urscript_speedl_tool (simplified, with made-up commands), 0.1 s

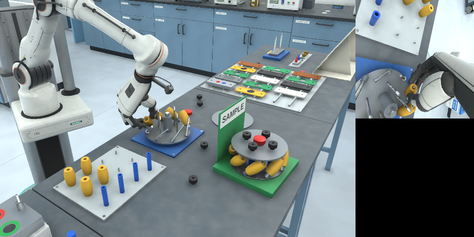R -124 545 985, 25 80 55, -85 45 -28, 22, tips 21 44 177, 34 87 178, 9 88 178, -14 60 80, -31 60 72. Camera 616, -1 48 87, 100 2 0

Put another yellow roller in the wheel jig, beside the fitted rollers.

speedl(in_tool([0.001, 0.005, -0.022, 0.00, 0.00, 0.00]), a=5)
rq_move(207)
set_thumb([-0.002, -0.020, 0.001])
set_index([0.003, 0.018, -0.001])
set_middle([0.000, 0.020, 0.000])
set_ring([0.000, 0.000, 0.000])
set_little([0.000, 0.000, 0.000])
